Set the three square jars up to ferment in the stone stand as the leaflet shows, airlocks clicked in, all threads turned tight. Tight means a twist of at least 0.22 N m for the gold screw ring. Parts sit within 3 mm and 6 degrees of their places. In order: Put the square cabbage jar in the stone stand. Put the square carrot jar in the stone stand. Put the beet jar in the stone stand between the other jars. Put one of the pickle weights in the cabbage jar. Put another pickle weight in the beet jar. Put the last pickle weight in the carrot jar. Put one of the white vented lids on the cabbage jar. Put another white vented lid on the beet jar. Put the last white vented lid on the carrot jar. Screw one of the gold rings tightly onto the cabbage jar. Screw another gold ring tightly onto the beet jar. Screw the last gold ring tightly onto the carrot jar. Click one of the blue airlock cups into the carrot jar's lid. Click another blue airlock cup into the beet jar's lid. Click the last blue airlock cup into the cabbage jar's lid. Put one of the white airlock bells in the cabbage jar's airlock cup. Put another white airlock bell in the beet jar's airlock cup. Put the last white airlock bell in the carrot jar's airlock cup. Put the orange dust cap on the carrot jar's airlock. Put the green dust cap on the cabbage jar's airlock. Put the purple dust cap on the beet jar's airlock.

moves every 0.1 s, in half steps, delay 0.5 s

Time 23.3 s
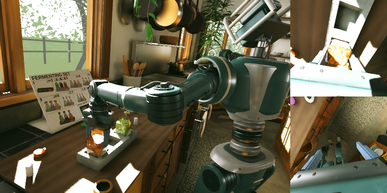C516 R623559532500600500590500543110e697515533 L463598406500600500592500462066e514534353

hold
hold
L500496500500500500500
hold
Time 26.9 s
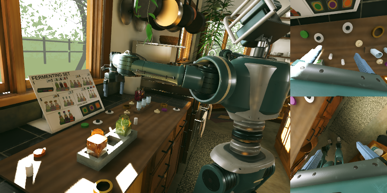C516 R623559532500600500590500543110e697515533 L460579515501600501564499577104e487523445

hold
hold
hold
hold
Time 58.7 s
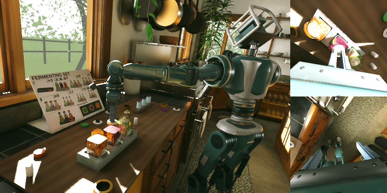C516 R663559614500600500591500542110e737515614 L473583428500600499495501600012e547528440

L500510500
L500512500
L500510500
L500510500
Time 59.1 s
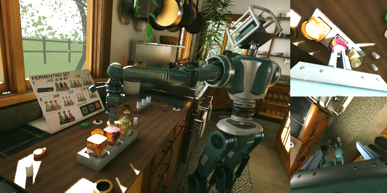C516 R663559614500600499591500542110e737515614 L473586428500600499495501600012e547530440

L500510500
L500512500
L500512500
L500500500
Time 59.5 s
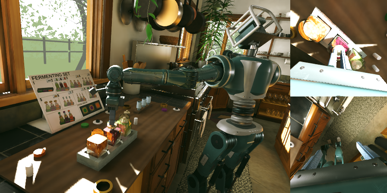C516 R663559614500600500591500542110e737515614 L473588428500600499495501600012e547531440

hold
hold
hold
hold
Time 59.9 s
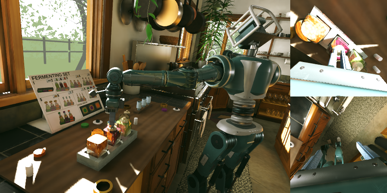C516 R663559614500600500591500542110e737515614 L473590428500600499495501600012e547532440

hold
L500500500500500500510
L500500500500500500504
L500498500
L500474506
L502444513503500500500
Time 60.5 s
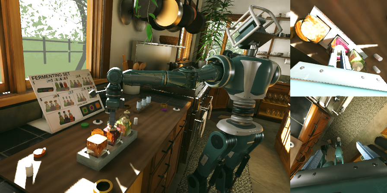C516 R663559614500600500591500542110e737515614 L473590428500600499495501600012e547531440

L509442548
L518458592
L523480617e515504489
L525498624500500500520
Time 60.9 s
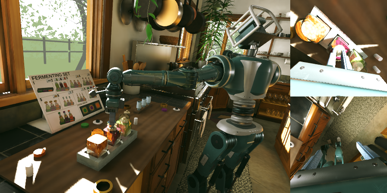C516 R663559614500600500591500542110e737515614 L473589428500600499495501600016e547531440

L523508626
L525510627
L525510627e479506519
L525510627e469508526
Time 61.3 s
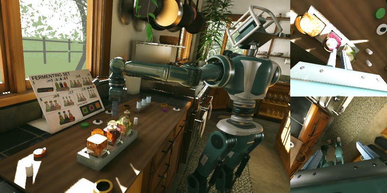C516 R663559614500600500591500542110e737515614 L476578442500600500495500600016e550528437

L523510626e464502532
L526510626501502498500e462500538
L525510624
L523508623
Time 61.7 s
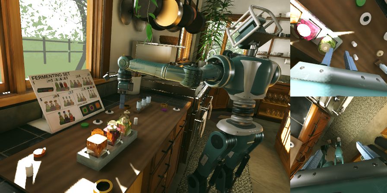C516 R663559614500600500591500542110e737515614 L481579469499600499495501600036e548529439

L525510624
L525510624
L525510624
L523508623
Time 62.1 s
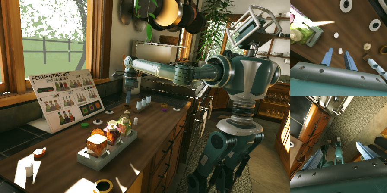C516 R663559614500600500591500542110e737515614 L486581496500600500495500600036e539529448

L523508623
L525508624
L523512623
L523516620e479498604
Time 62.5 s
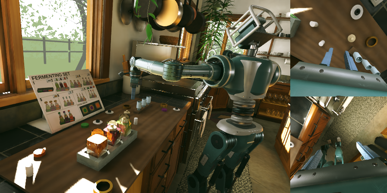C516 R663559614500600500591500542110e737515614 L491584523500600500496500600036e529527463

L520522599e488498587
L515526574
L507520541
L503508515
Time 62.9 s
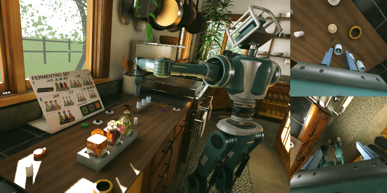C516 R663559614500600500591500542110e737515614 L496585550500600500496500600036e522528484

hold
hold
hold
B498503500
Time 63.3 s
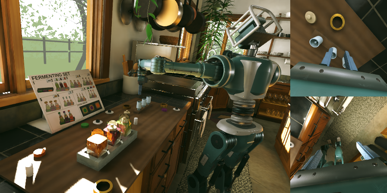C516 R663559614500600500591500542110e737515614 L499591570500600500496500600036e520528499

B493509500
B487516500
B481522501
B477528501
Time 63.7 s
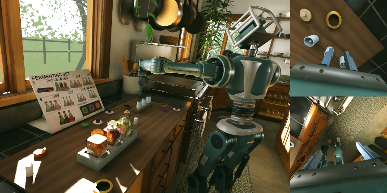C516 R663559614500600500591500542110e737515614 L499591570500600500496500600036e520528499

B474531501
B472533501
B472533501
B474531501
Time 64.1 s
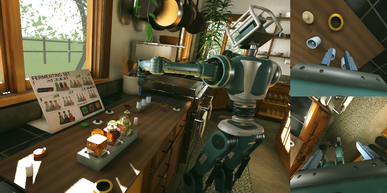C516 R661559609500600499591500542110e734515607 L497591565500600500496500600036e517528492

B477528501
B481523501
B486517500
B492510500
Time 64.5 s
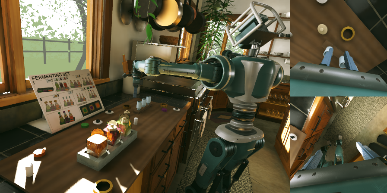C516 R653559593500600500591500542110e726515591 L489591548500600500495500600036e509528475

hold
hold
hold
hold
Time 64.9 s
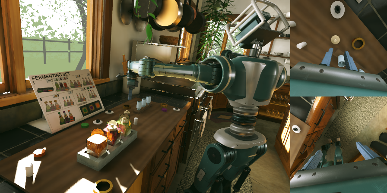C516 R646559579500600500591500542110e720515579 L482591534500600500495500600036e503528463

hold
L498528499
L498558499
L497570497
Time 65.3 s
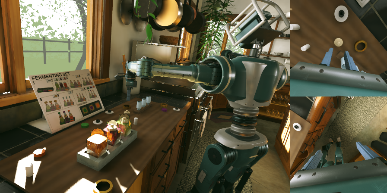C516 R645559578500600500591500542110e719515578 L481591533500600500495500600036e503528462

L495564496
L497538497
L498514499
hold
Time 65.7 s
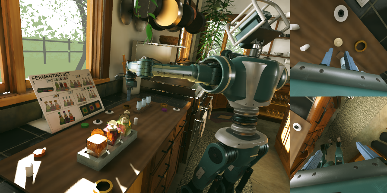C516 R645559578500600500591500543110e719515578 L481595532500600500495500600036e503530462

hold
hold
hold
hold
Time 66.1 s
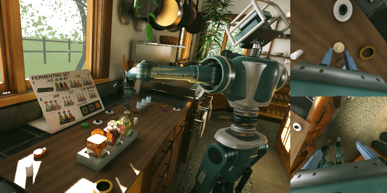C516 R645559578500600500591500542110e719515578 L481606532500600500495500600036e503533463

hold
L502498501
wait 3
L499516502
L499530502
L500532500
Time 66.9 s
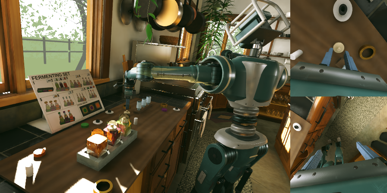C516 R645559578500600500591500542110e719515578 L481606532500600500495500600036e503533463

L500524500500500500470
L501514498
hold
hold
hold
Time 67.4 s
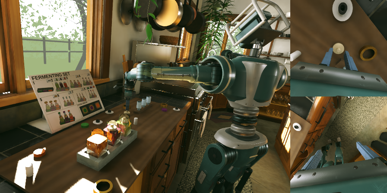C516 R645559578500600500591500542110e719515578 L481610532500600500495500600036e503534465

hold
L497496497
L491476487
L481454467
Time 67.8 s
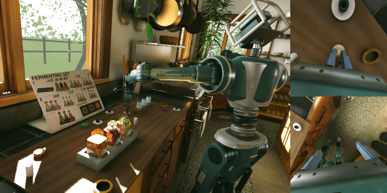C516 R645559578500600500591500542110e719515578 L481612532500600500495500600013e503535465

L467446437
L457450412
L453458396
L455462393
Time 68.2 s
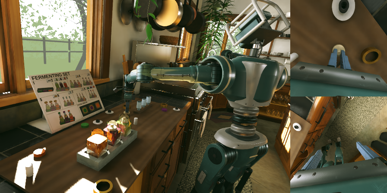C516 R645559578500600500591500542110e719515578 L480610531500600500495500600011e503534463

L459466391
L461466389
L465466391
L472466389
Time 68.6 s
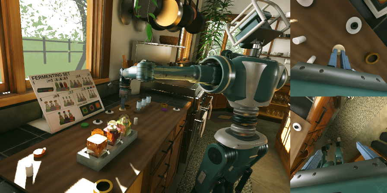C516 R645559578500600500591500543110e719515578 L472599514500600500495500600011e504530448

L475466386
L476466387e534500437
L482466386e535502441
L487466386e538502443
